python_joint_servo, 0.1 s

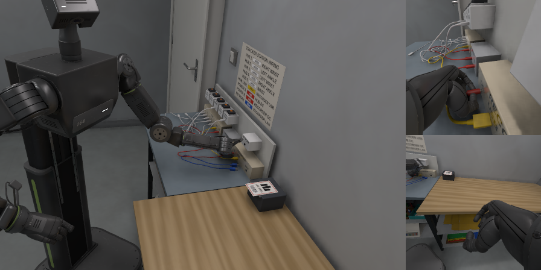R joints -53 41 45 131 95 -64 -9, 269 -318 180, -13 51 -85, 97 26 0, 14, tips 14 20 90, 14 58 91, 6 36 62, -8 34 55, -18 33 50. L joints 26 11 22 56 -51 -77 139, 486 548 15, 38 47 -79, 78 -62 1, 0, tips 10 -30 90, 15 -47 92, 6 -38 53, -9 -36 47, -19 -35 43. Torso joints 781. Base. Camera 802 -715 843, -31 81 -49, 91 41 10
right.servo_j([-0.920, 0.720, 0.784, 2.292, 1.663, -1.123, -0.157])
right.gripper.move(0.014)
right.move_thumb(0.014, 0.020, 0.090)
right.move_index(0.014, 0.058, 0.091)
right.move_middle(0.006, 0.036, 0.062)
right.move_ring(-0.008, 0.034, 0.055)
right.move_little(-0.018, 0.033, 0.050)
left.servo_j([0.462, 0.191, 0.386, 0.973, -0.892, -1.344, 2.426])
left.gripper.move(0.000)
left.move_thumb(0.010, -0.030, 0.090)
left.move_index(0.015, -0.047, 0.092)
left.move_middle(0.006, -0.038, 0.053)
left.move_ring(-0.009, -0.036, 0.047)
left.move_little(-0.019, -0.035, 0.043)
torso.move(0.781)
base.move(0.000, 0.000, 0.000)

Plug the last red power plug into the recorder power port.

right.servo_j([-0.918, 0.723, 0.781, 2.292, 1.661, -1.121, -0.154])
right.move_middle(0.006, 0.036, 0.061)
left.servo_j([0.510, 0.206, 0.372, 0.880, -0.936, -1.316, 2.535])
left.move_thumb(0.019, -0.054, 0.072)
left.move_index(0.022, -0.023, 0.072)
left.move_middle(0.006, -0.038, 0.052)
left.move_little(-0.018, -0.035, 0.043)
